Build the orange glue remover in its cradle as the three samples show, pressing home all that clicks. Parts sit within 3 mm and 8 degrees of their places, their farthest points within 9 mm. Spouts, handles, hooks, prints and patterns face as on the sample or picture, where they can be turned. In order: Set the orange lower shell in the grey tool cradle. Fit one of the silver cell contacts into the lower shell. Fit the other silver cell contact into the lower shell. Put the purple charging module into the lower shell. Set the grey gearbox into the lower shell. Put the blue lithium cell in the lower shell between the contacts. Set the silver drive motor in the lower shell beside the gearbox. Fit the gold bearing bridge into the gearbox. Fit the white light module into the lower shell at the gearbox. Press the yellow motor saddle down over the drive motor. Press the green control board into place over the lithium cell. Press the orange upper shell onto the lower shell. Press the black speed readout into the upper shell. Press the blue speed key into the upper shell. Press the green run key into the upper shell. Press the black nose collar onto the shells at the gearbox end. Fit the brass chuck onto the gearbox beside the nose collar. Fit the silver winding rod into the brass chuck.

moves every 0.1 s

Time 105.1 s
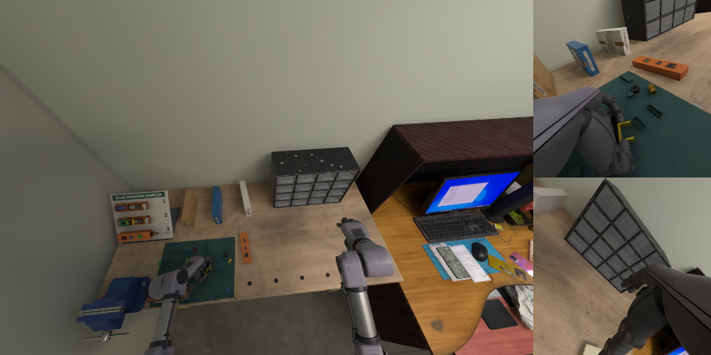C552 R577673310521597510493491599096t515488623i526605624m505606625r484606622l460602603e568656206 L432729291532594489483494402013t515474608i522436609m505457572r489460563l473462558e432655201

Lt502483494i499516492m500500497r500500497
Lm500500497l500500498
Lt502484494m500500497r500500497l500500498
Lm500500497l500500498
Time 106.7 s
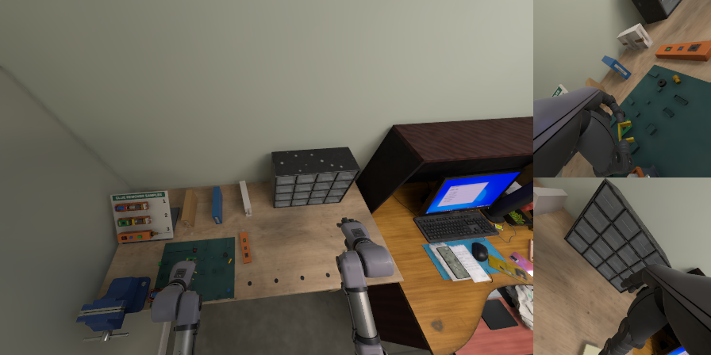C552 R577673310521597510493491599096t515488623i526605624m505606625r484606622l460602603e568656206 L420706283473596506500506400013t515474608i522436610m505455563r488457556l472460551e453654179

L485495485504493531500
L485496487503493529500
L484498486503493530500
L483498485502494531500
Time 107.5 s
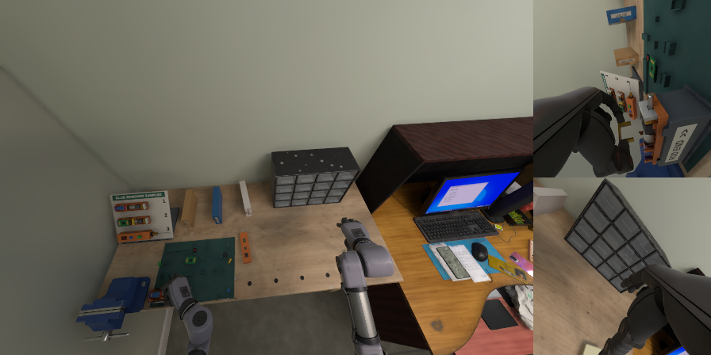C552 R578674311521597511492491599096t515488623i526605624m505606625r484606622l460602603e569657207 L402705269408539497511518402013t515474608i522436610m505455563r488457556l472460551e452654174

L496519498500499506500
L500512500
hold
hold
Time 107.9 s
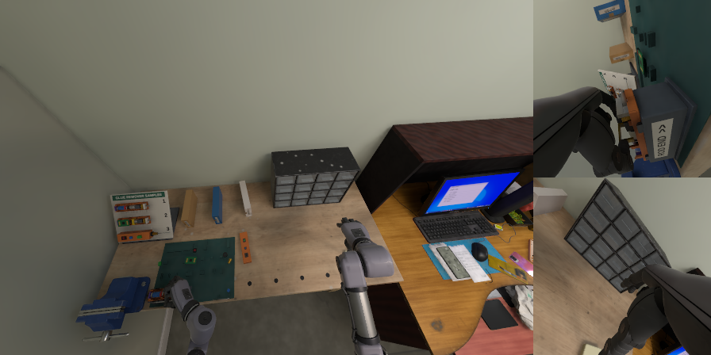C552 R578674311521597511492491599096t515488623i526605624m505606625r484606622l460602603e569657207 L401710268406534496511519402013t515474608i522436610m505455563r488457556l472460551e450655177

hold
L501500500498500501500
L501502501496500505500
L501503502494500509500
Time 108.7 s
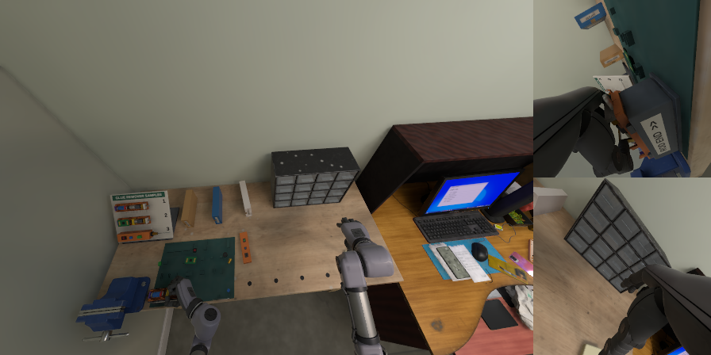C552 R577673310521597511493491599096t515488623i526605624m505606625r484606622l460602603e568656206 L400710269402518493508508401013t514474608i522436610m505455563r488457556l472460551e449655182

L500502498501500500500t504484494i499517491
L500501497503500500500
L501501497506500500500
L501501498507500499500
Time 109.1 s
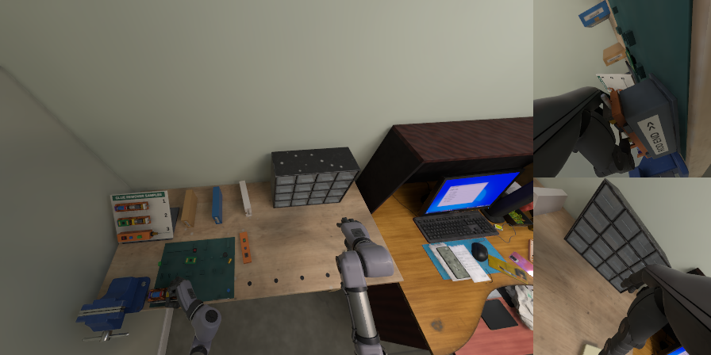C552 R577673310521597511493491599096t515488623i526605624m505606625r484606622l460602603e568656206 L400710268402519495508515401013t516474608i522436610m505455563r488457556l472460551e449655182

L501500499506500496500
L501500499503501492500
L499500500502500488500
L499500500501500488500
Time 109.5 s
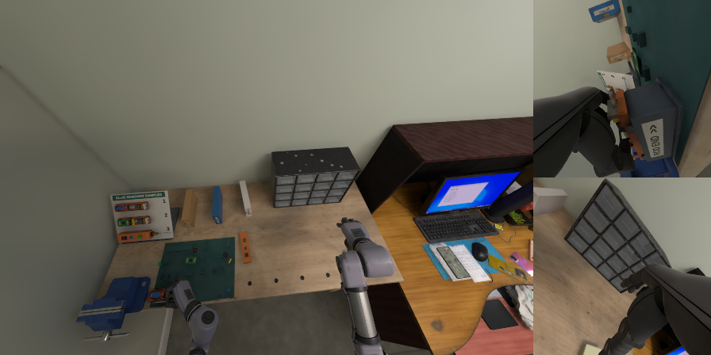C552 R577673310521597510493491599096t515488623i526605624m505606625r484606622l460602603e568656206 L400711268405532496511519402013t516474609i522436610m505455563r488457556l472460551e449654179

L500501500501500493500
L500501500501500497500
hold
hold
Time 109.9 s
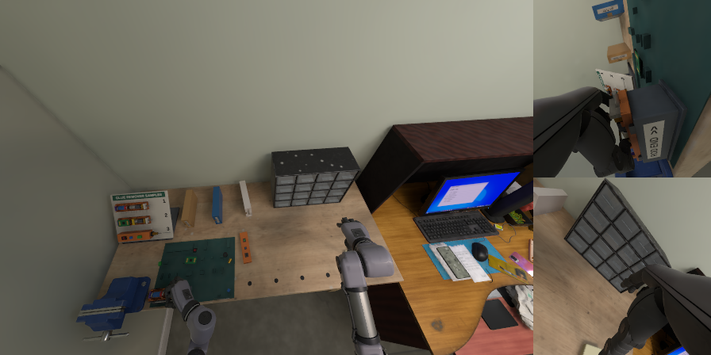C552 R577673310521597511493491599096t515488623i526605624m505606625r484606622l460602603e568656206 L400711268407537496512519403013t516474609i522436610m505455563r488457556l472460551e449654178

hold
L500501500499501501500
L500502500499501502500
L501502500500500501500
L501502499
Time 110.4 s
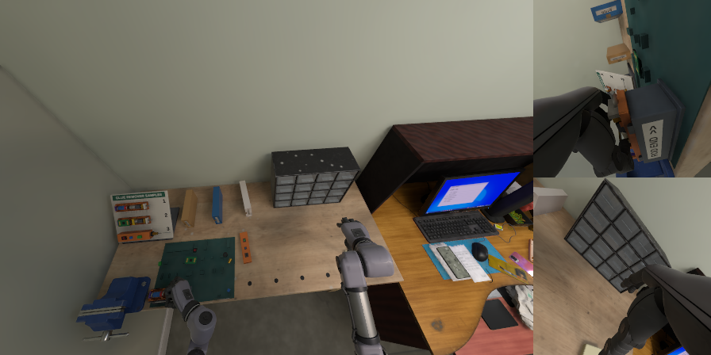C552 R577673310521597511493491599096t515488623i526605624m505606625r484606622l460602603e568656206 L400711268406535496511519402013t515474609i522436610m505455563r488457556l472460551e449654178

hold
hold
L501504498
L501506498
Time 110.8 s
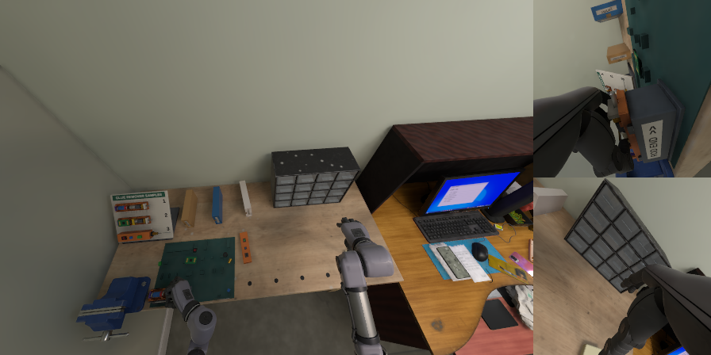C552 R577673310521597511493491599096t515488623i526605624m505606625r484606622l460602603e568656206 L400711268406535496511519402013t515474608i522436610m505455563r488457556l472460551e449654178

L501505498
hold
hold
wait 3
L501502499t502492497i499509495
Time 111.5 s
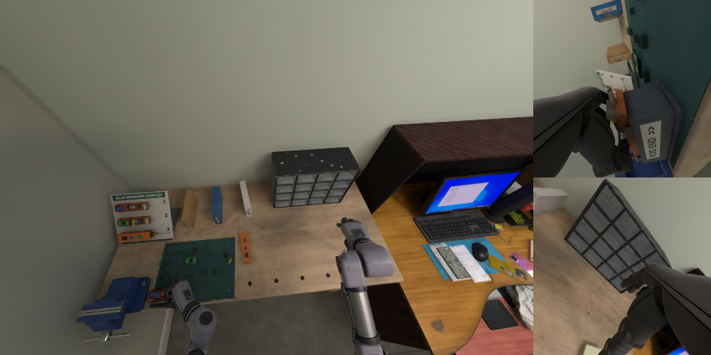C552 R577673310521597511493491599096t515488623i526605624m505606625r484606622l460602603e568656206 L400712268406535497511519402013t514474608i522436610m505455563r488457556l472460551e449654178

L500500500t499500500i500501500
L500499500t500501500i500499500
Lt500501500
Lt500501500i500499500
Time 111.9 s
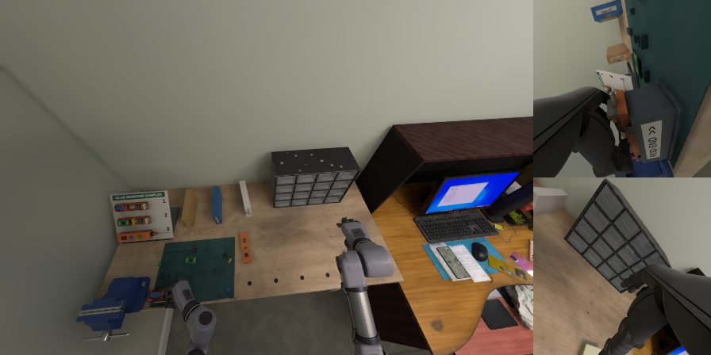C552 R578674311521597511492491599096t515488623i526605624m505606625r484606622l460602603e569657207 L401713268407535496511519402015t514475609i523434611m505455563r488457556l472460551e450655178

L500498501t500501500
L500489501t500506501i501495499m500500501
L501480504500500497500t501508499i501491499m500501505r500502505l500501504
L504484517500500487500t501508499m500500506r500501505l501502505
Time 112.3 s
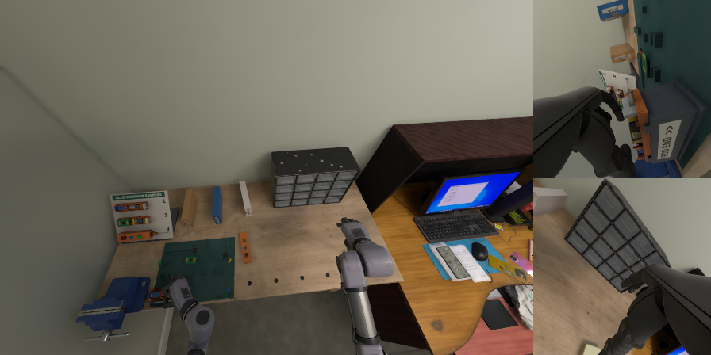C552 R577673310521597510493491599096t515488623i526605624m505606625r484606622l460602603e568656206 L400706270408539496512518402025t515482608i523428610m505456566r488459558l473461553e449654176

L506492530501500476500t501503500m500500506r500500506l501502506
L507499536502500468500t500499500i500499500m500500506r500501506l500501504
L506504532502500466500t500498500m500501505l500500503
L505507529502500465500r500501503l500500502
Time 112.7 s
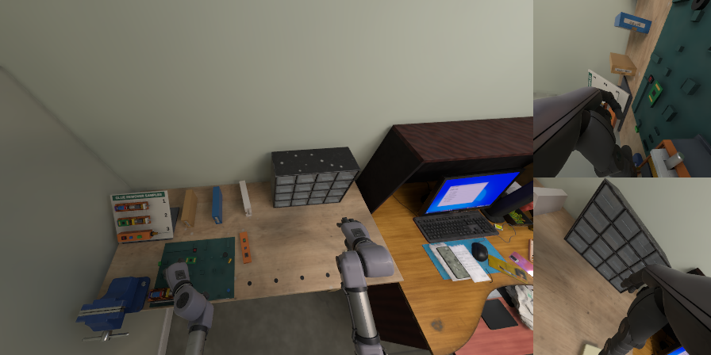C552 R578674311521597511492491599096t515488623i526605624m505606625r484606622l460602603e569657207 L405709284437577498520513403027t515482608i523425610m505457573r489460565l473462559e453656183

L505508530502501464500
L505510530501501464500m500500501
L506515531501501464500
L506521530501501467500
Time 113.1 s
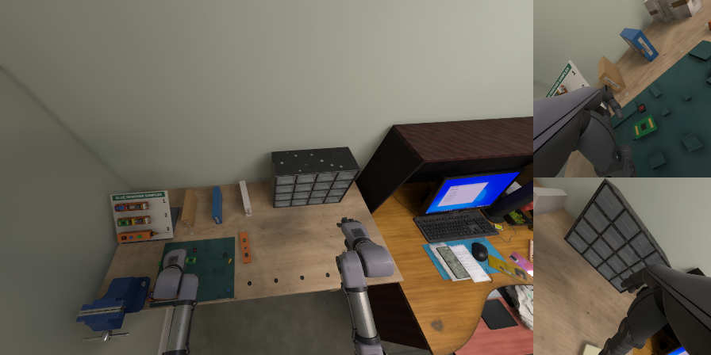C552 R577673310521597511493491599096t515488623i526605624m505606625r484606622l460602603e568656206 L408714298484599501522505403026t515482608i523425610m505457574r489460566l473462559e442656195

L504524518501500478500
L501525507501499489500
L501517499500499496500
hold
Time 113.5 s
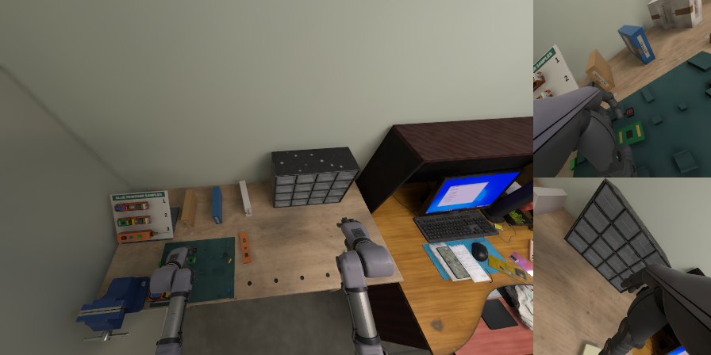C552 R578674311521597511492491599096t515488623i526605624m505606625r484606622l460602603e569657207 L410724301500600501524501403026t515482608i523425610m505457574r489460566l473462559e438656202

hold
hold
L500506502
L499511504499500500500
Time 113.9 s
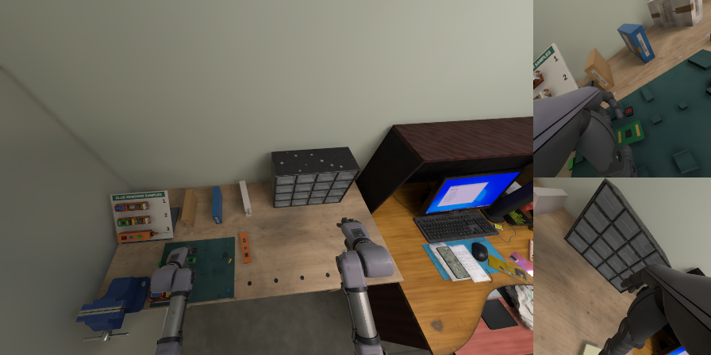C552 R577673310521597510493491599096t515488623i526605624m505606625r484606622l460602603e568656206 L409724302500600501523501403026t515482608i523425610m505457574r489460566l473462559e437655203

L500511503
L500510501
L500506500
hold
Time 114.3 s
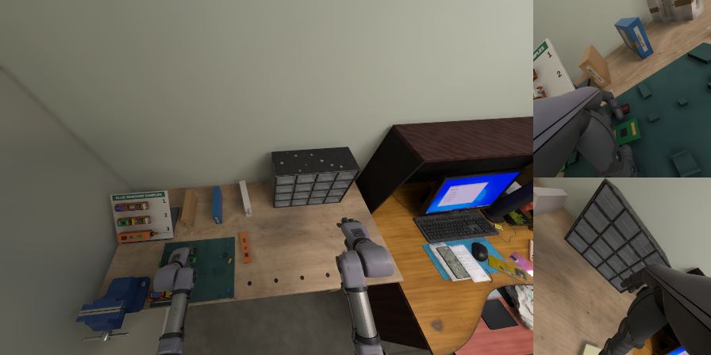C552 R578674311521597511492491599096t515488623i526605624m505606625r484606622l460602603e569657207 L410729302500600501524501403026t515482608i523425610m505457574r489460566l473462559e438656205

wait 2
Lt500498500i500502500
Lt500494500i499505500
hold
Li499505500
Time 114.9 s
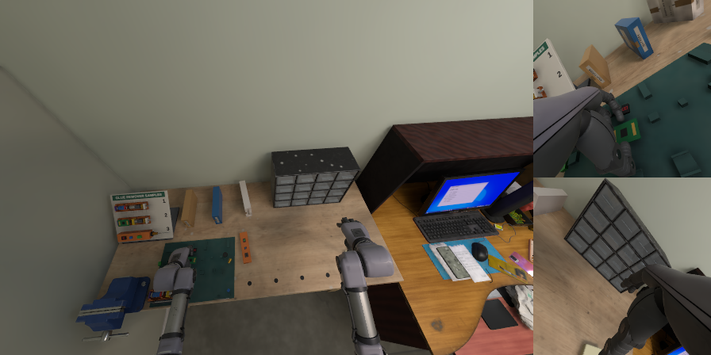C552 R577673310521597510493491599096t515488623i526605624m505606625r484606622l460602603e568656206 L409728303500600501523501403019t515477608i523430610m505457574r489460566l473462559e437655205

Li499505500
Lt500499500i499505500
Lt500499500i499505500
Lt500502500i500501500
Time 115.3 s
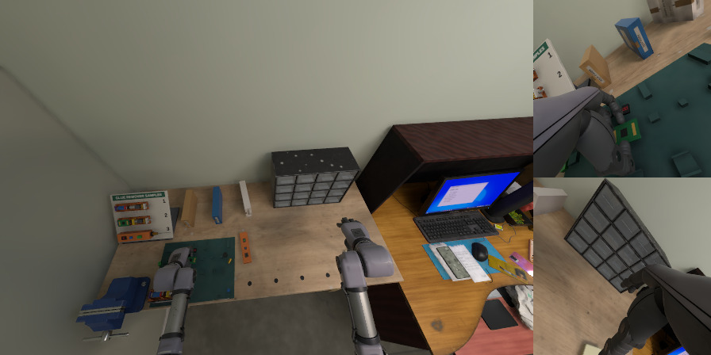C552 R577673310521597511493491599096t515488623i526605624m505606625r484606622l460602603e568656206 L409728303500600501523501403016t515476608i523435610m505457574r489460566l473462559e437655205

Lt501497499i500504498m500500499r500500499l500500499
Li500503498m500500497r500500498l500500498
Lt501495499i500504498r500500497
Lm500500497l500499498
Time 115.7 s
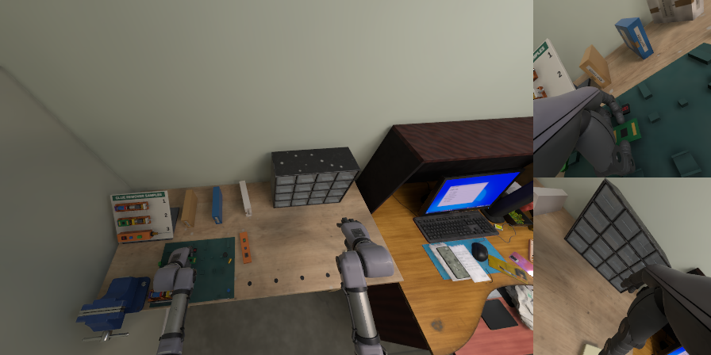C552 R577673310521597510493491599096t515488623i526605624m505606625r484606622l460602603e568656206 L409728303500600501523501403015t516476608i523434610m505457571r489460563l473462557e437655205

Lt500496499
Lt500495498i499506498r500499499
Lm500500499r500499498l500500499
hold
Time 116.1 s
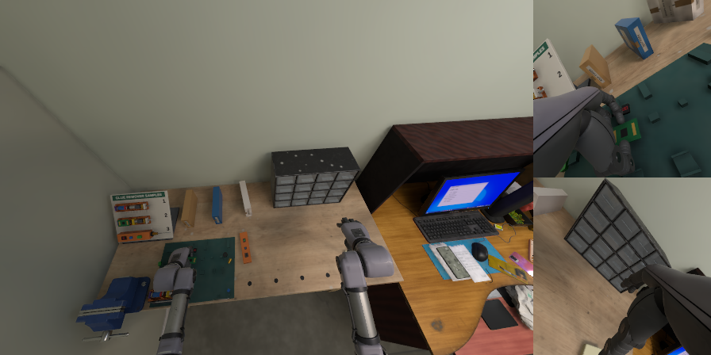C552 R577673310521597510493491599096t515488623i526605624m505606625r484606622l460602603e568656206 L409728303500600501523501403015t515475608i523434610m505457570r489459561l473462556e437655205

L500498500t501493498i500508497m500499498l500500498
L500493500
L499483499t501491497i499510496m500500498r500500498
L497475495
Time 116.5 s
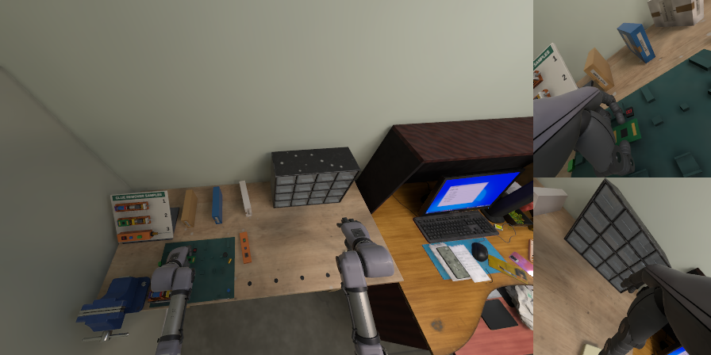C552 R578674311521597511492491599096t515488623i526605624m505606625r484606622l460602603e569657207 L409723302500600501524501403015t515476609i523435610m505456568r488459560l473462554e438656204

L488471480501498500500t501489496i499511495m500500498r500499498l500499499
L480472463501497500500
L474476452501497500500t501488496i499512494m500499498r500499499l500499498
L471478448502496500500
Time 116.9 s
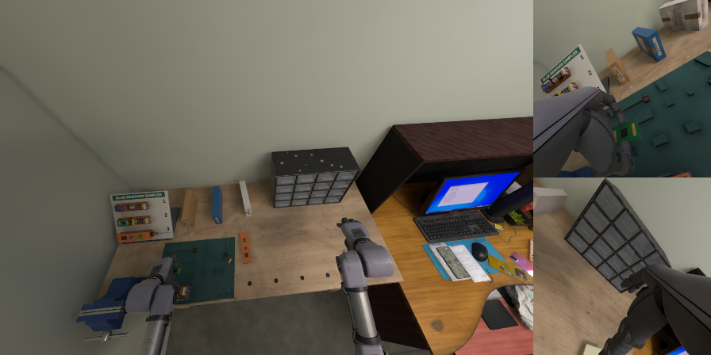C552 R577673310521597510493491599096t515488623i526605624m505606625r484606622l460602603e568656206 L399711286499600503528503404016t515475609i523435610m505455566r488458558l472460553e427653186

L471481449502496499500t502487495i499514493m500500498r500500499
L474485454502497499500
L482498466501498500500t502485494r500500498l500500499
L490511481
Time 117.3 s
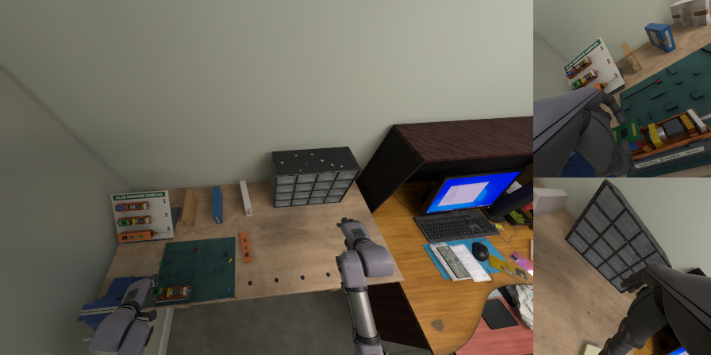C552 R577673310521597510493491599096t515488623i526605624m505606625r484606622l460602603e568656206 L390707268499600505531505405015t515476609i523435610m505456564r488458557l472460552e411641165

L497511494
Lm500499499r500499499l500499499
L499501499
hold
hold
